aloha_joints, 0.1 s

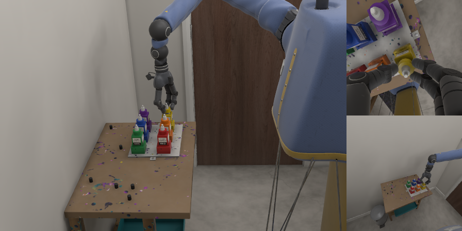R joints 117 54 -126 123 -69 8 -86, 615 -328 125, -4 3 -100, -49 -87 -1, 24, tips 0 -23 176, 15 24 177, -15 23 177. Torso joints 722. Base. Camera 412 1325 946, 9 -88 -46, -100 -7 -6
[2.038, 0.936, -2.206, 2.141, -1.208, 0.145, -1.498, 0.16, 0.000, -0.023, 0.176, 0.015, 0.024, 0.177, -0.015, 0.023, 0.177, 0.722, 0.000, 0.000, 0.000]

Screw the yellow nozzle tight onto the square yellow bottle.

[2.017, 0.957, -2.184, 2.147, -1.204, 0.123, -1.068, 0.06, 0.000, -0.010, 0.171, 0.015, 0.014, 0.174, -0.015, 0.011, 0.173, 0.721, 0.000, 0.000, 0.000]
